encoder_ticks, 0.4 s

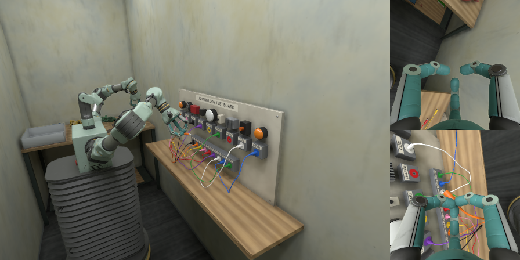R joints 153 55 -119 115 -136 131 45, 438 -401 278, 42 -45 -79, -54 57 -61, 1, tips 0 -7 129, 10 3 133, -8 3 133. L joints 156 57 -127 104 -142 136 39, 438 478 284, 29 51 -81, 40 70 59, 23, tips 0 19 133, 16 -10 132, -17 -10 133. Torso joints 215. Base. Camera -4 -1348 640, 45 84 -31, 88 -48 -4
3791,2674,692,3352,503,3541,2554,1,0,-7,129,10,3,133,-8,3,133,3824,2695,601,3228,433,3592,2491,23,0,19,133,16,-10,132,-17,-10,133,215,0,0,2048

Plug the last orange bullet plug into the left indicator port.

3686,2559,829,3369,574,3481,2641,0,0,-3,127,-2,-1,124,4,-2,124,3825,2696,601,3229,433,3593,2491,23,0,20,133,16,-10,132,-17,-10,133,215,0,0,2048
